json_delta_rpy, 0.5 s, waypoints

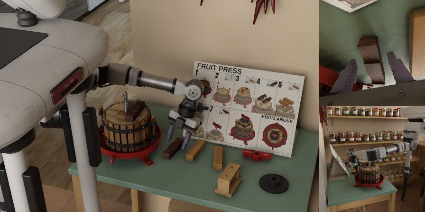R 636 -233 30, -21 24 -95, -17 -96 -20, 56. Base. Camera -825 -750 1113, 80 32 -51, 36 -93 -3

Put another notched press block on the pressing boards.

{"arm": {"position": {"x": -2.4, "y": 2.2, "z": -8.4}, "rotation": {"roll": 0.1, "pitch": 0.0, "yaw": -0.5}, "grip": 0.15}}
